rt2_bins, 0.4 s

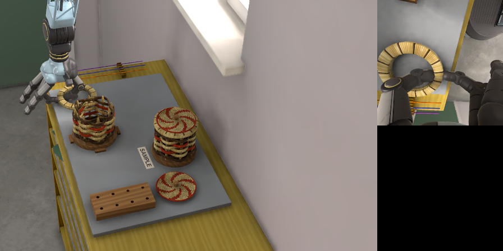R 531 355 18, -5 0 -100, -100 1 5, 15, tips 0 -23 157, 30 117 163, 0 15 159, -30 118 162. Base. Camera 119 -1235 1315, 38 66 -65, 89 -45 7

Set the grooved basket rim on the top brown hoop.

0 128 128 145 128 128 128 254 128 129 128 128 120 133 128 128 128 128 120 133 128 128 128
